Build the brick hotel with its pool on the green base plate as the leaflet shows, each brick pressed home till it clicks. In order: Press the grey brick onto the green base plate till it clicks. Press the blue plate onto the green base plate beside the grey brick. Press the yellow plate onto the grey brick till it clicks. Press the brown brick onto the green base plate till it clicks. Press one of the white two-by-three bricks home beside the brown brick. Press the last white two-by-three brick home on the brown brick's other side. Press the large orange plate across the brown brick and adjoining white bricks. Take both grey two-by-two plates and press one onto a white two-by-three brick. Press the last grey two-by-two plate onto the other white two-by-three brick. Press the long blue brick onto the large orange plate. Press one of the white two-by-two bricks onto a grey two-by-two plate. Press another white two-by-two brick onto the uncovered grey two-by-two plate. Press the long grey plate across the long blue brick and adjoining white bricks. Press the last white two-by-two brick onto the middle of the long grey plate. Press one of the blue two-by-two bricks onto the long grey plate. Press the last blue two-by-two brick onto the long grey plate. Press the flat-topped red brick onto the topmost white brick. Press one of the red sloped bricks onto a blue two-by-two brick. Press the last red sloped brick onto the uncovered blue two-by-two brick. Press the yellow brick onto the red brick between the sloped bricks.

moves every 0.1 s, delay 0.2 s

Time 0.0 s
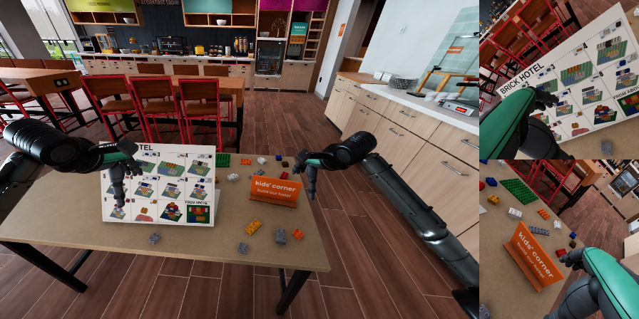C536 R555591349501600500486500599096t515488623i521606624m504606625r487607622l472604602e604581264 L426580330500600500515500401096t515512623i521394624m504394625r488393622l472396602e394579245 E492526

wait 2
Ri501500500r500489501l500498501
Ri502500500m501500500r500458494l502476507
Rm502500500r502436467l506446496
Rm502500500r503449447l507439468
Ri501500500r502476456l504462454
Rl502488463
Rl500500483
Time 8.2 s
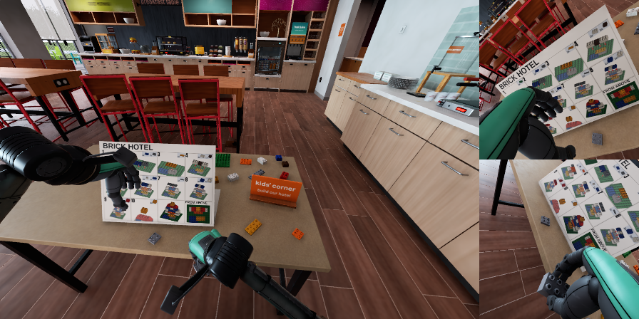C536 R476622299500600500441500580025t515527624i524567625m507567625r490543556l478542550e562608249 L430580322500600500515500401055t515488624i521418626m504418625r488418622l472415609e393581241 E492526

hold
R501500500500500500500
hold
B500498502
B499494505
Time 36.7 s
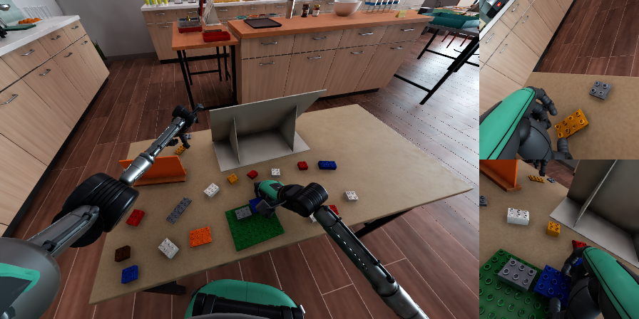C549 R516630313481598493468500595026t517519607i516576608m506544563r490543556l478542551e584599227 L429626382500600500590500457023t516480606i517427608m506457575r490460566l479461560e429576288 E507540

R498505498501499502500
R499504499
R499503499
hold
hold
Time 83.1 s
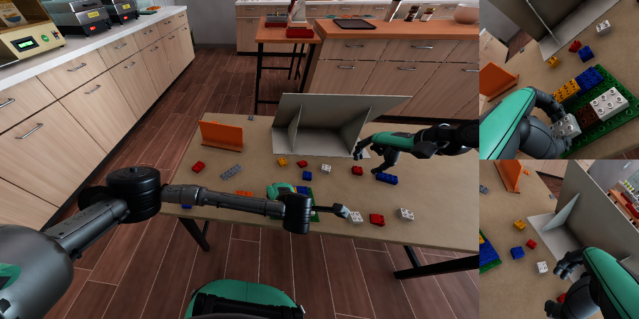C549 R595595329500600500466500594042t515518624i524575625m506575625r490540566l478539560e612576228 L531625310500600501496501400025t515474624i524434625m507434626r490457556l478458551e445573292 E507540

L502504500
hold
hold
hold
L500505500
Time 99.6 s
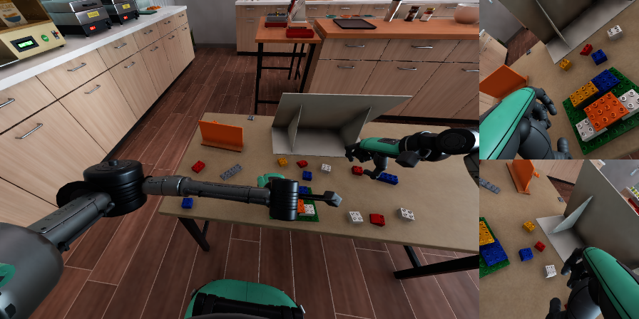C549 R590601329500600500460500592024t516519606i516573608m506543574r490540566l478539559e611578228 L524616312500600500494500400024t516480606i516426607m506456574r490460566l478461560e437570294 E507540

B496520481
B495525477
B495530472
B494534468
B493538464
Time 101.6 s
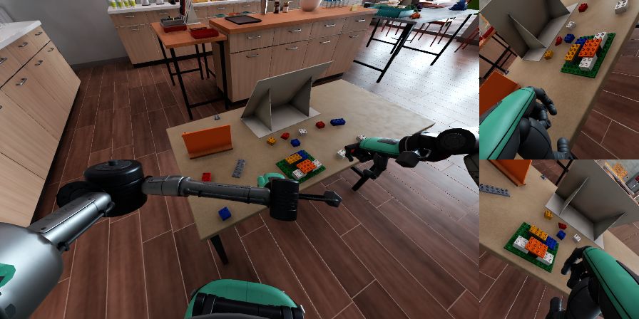C549 R590601329500600500460500592024t516520606i516574608m506543574r490540566l479539559e611578229 L524616312500600500494500400024t516480606i516426607m506456574r490460566l478461560e437570294 E507540

B490565440
B491563441
B491561443
B491559445
B491556447
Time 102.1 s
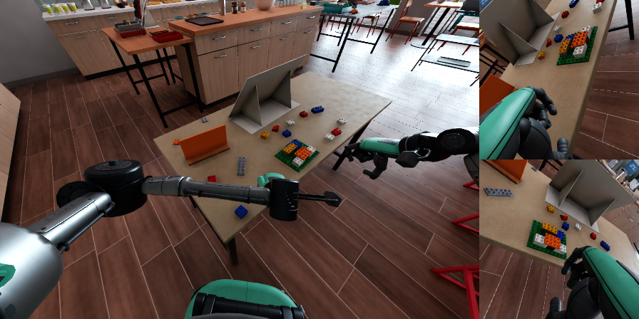C549 R590601329500600500460500592024t516520606i516574608m506543574r490540566l479539559e611578229 L524616312500600500494500400024t516480606i516426607m506456574r490460566l478461560e437570294 E507540

B492553450
B492550453
B492547456
B493543460
B493539464
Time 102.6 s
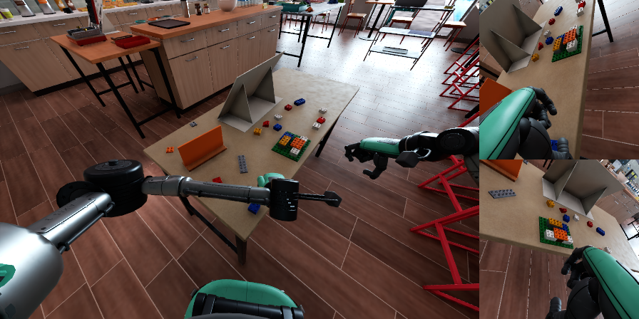C549 R590601329500600500460500592024t516520606i516574608m506543574r490540566l479539559e611578229 L524616312500600500494500400024t516480606i516426607m506456574r490460566l478461560e437570294 E507540

B494534468
B495530472
B496525476
B496521480
B497516485
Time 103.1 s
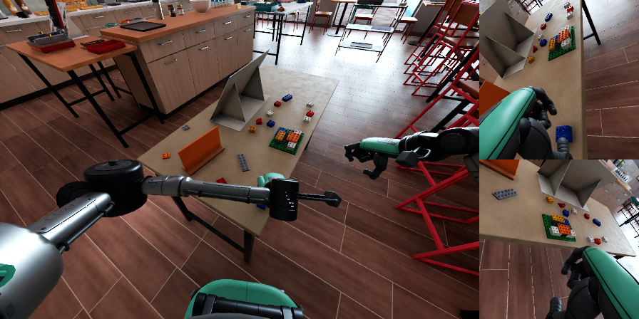C549 R590601329500600500460500592024t516520606i516574608m506543574r490540566l479539559e611578229 L524616312500600500494500400024t516480606i516426607m506456574r490460566l478461560e437570294 E507540

B498511490
B499506495
hold
hold
hold
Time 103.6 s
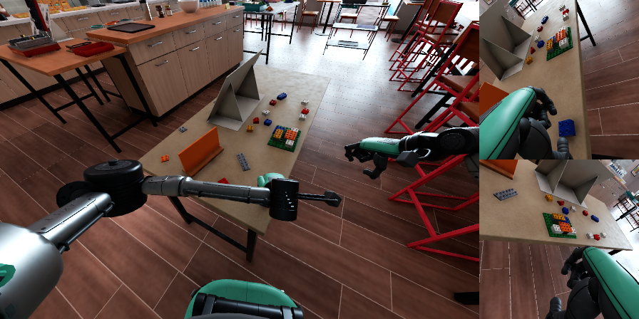C549 R590601329500600500460500592024t516520606i516574608m506543574r490540566l479539559e611578228 L524616312500600500494500400024t516480606i516426607m506456574r490460566l478461560e437570294 E507540

hold
hold
B500501499
B500503498
B499506496
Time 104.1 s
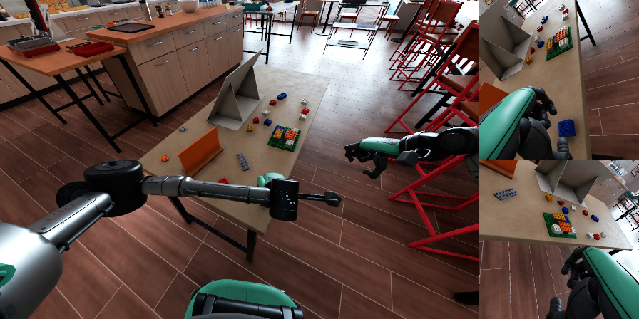C549 R590601329500600500460500592024t516520606i516574608m506543574r490540566l479539559e611578228 L524616312500600500494500400024t516480606i516426607m506456574r490460566l478461560e437570294 E507540

B499509493
B498513490
B498516488
B497520486
B497523484
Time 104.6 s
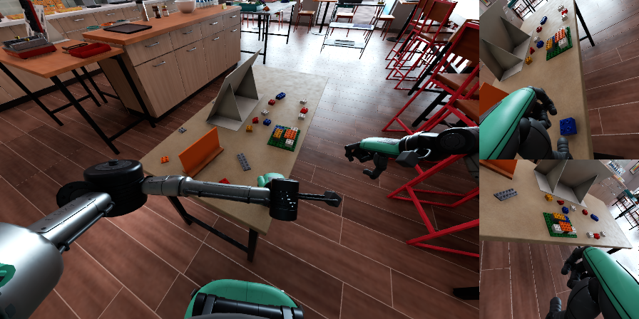C549 R590601329500600500460500592024t516520606i516574608m506543574r490540566l479539559e611578228 L524616312500600500494500400024t516480606i516426607m506456574r490460566l478461560e437570294 E507540

B497526481
B497529478
B496533476
B496536475
B496538472
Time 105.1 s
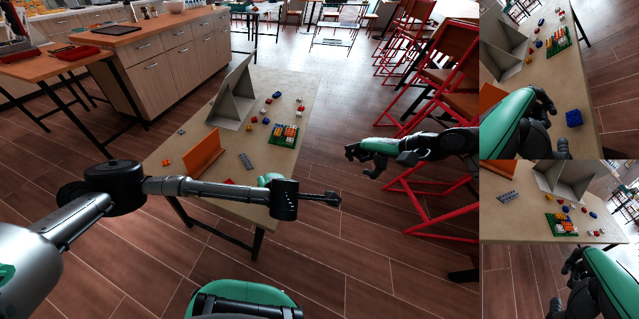C549 R590601329500600500460500592024t516520606i516574608m506543574r490540566l479539559e611578228 L524616312500600500494500400024t516480606i516426607m506456574r490460566l478461560e437570294 E507540

B495541470
B495544468
B495547466
B495549464
B494551463
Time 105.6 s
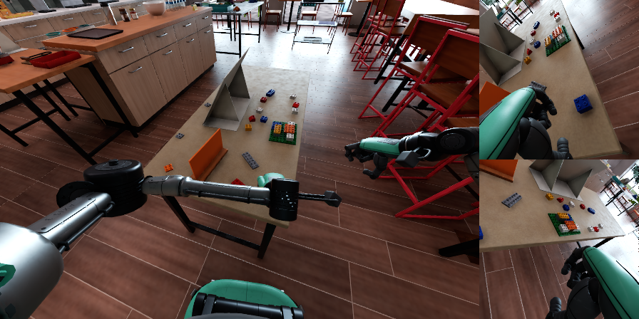C549 R590601329500600500460500592024t516520606i516574608m506543574r490540566l479539559e610578228 L524616312500600500494500400024t516480606i516426607m506456574r490460566l478461560e437570294 E507540

B494554461
B494556459
B495558458
B494560457
B494562455
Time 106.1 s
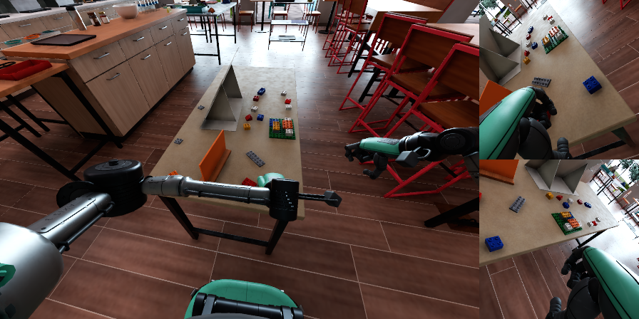C549 R590601329500600500460500592024t516520606i516574608m506543574r490540566l479539559e611578228 L524616312500600500494500400024t516480606i516426607m506456574r490460566l478461560e437570294 E507540

B494563454
B494565453
B493566452
B494567451
B494568450
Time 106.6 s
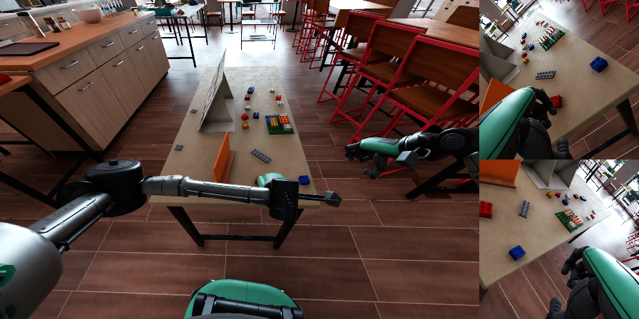C549 R590601329500600500460500592024t516520606i516574608m506543574r490540566l479539559e607578226 L524616312500600500494500400024t516480606i516426607m506456574r490460566l478461560e435570295 E507540

B494570450
B493570449
B493570449
B493571449
B494571449
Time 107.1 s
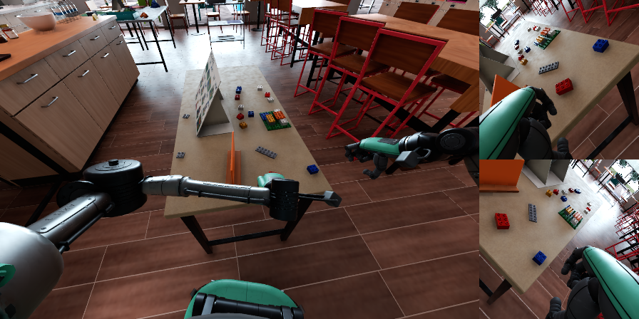C549 R590601329500600500460500592024t516520606i516574608m506543574r490540566l479539559e611578228 L524616312500600500494500400024t516480606i516426607m506456574r490460566l478461560e437570294 E507540

B494571448
B494571448
B493571449
B493570449
B493569450
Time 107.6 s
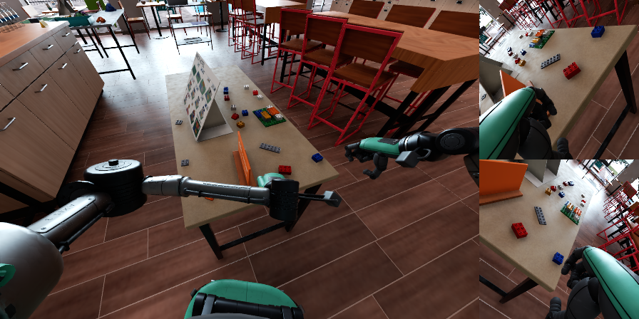C549 R590601329500600500460500592024t516520606i516574608m506543574r490540566l479539559e611578228 L524616312500600500494500400024t516480606i516426607m506456574r490460566l478461560e437570294 E507540

B494569450
B494568451
B494567451
B494565453
B494564454
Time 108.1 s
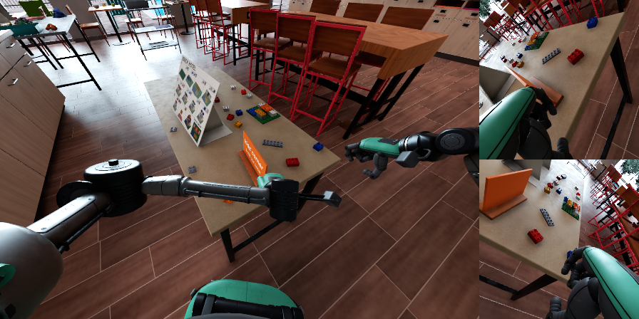C549 R590601329500600500460500592024t516520606i516574608m506543574r490540566l479539559e611578228 L524616312500600500494500400024t516480606i516426607m506456574r490460566l478461560e437570294 E507540

B494562455
B494561455
B494559457
B494557459
B494554461
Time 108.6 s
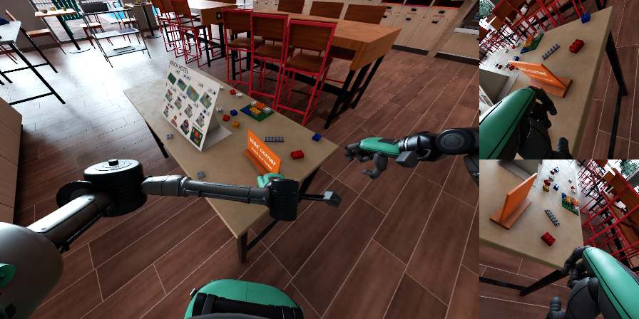C549 R590601329500600500460500592024t516520606i516574608m506543574r490540566l479539559e608578227 L524616312500600500494500400024t516480606i516426607m506456574r490460566l478461560e435570295 E507540

B494552462
B495550463
B495548465
B495545467
B495542469
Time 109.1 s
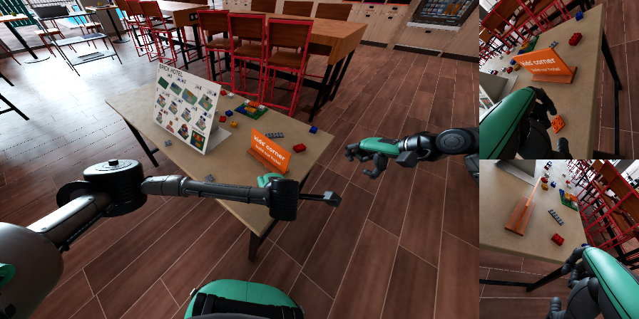C549 R590601329500600500460500592024t516520606i516574608m506543574r490540566l479539559e611578229 L524616312500600500494500400024t516480606i516426607m506456574r490460566l478461560e437570294 E507540

B496540471
B496537474
B496534476
B496530478
B497527480
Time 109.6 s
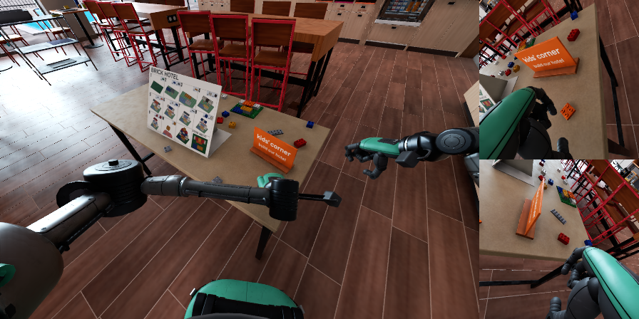C549 R590601329500600500460500592024t516520606i516574608m506543574r490540566l479539559e611578228 L524616312500600500494500400024t516480606i516426607m506456574r490460566l478461560e437570294 E507540

B497524482
B497521484
B498518487
B498515490
B498511492
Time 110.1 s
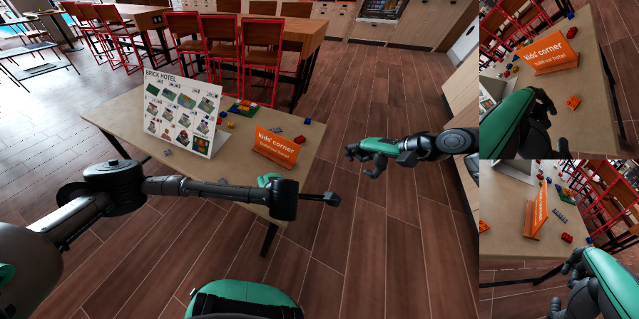C549 R590601329500600500460500592024t516520606i516574608m506543574r490540566l479539559e611578228 L524616312500600500494500400024t516480606i516426607m506456574r490460566l478461560e437570294 E507540

B499508494
hold
hold
hold
hold
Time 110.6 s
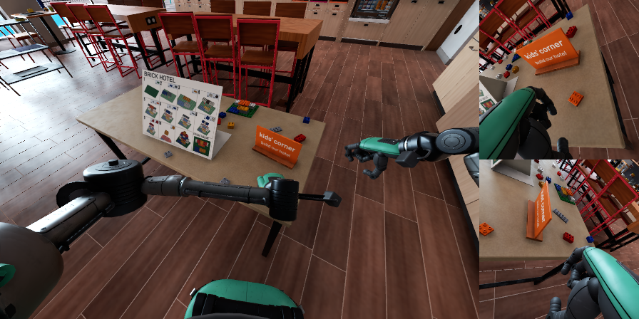C549 R590601329500600500460500592024t516520606i516574608m506543574r490540566l479539559e611578228 L524616312500600500494500400024t516480606i516426607m506456574r490460566l478461560e437570294 E507540

hold
hold
R481504502500498500500 L482501510500497500500
R463509503500495500500 L465503521500493500500
R450511504500493500500 L453504528500491500500
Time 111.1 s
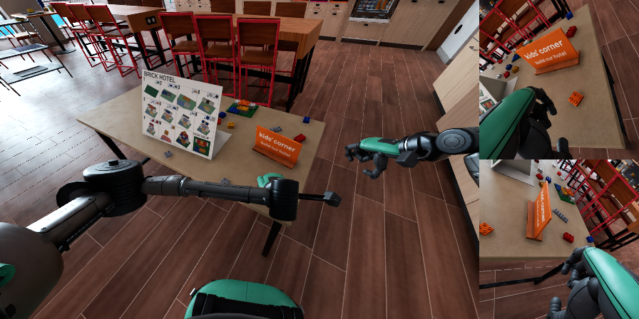C549 R590601329500600500460500592024t516520606i516574608m506543574r490540566l479539559e611578228 L524616312500600500494500400024t516480606i516426607m506456574r490460566l478461560e437570294 E507540

R446511505500493500500 L451504529500491500500e461491493
R446512505500493500500 L450504529500491500500e461489492
R447512505500493500500 L451504529500490500500e464489490
R447512504501493500500 L451505529500490500500e467490488
R446511504501493500500 L451504529500490500500e470489488
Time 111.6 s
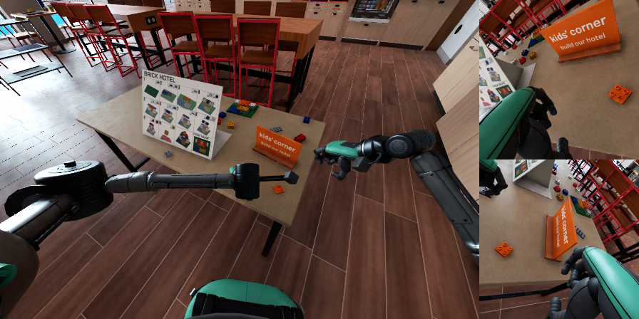C549 R563607331500600500450500586024t516520606i516574608m506543574r490540566l479539559e602585237 L499618327500600500511500401024t516480606i516426607m506456574r490460566l478461560e415566289 E507540

R446512504500493500500 L450504530500490500500
R446512505500493500500 L450504530500490501500
R447512505500493501500 L451504529500491501500
R447512505501493501500 L451504529500491500500
R447512505501493500500 L451504529500490500500e484489491
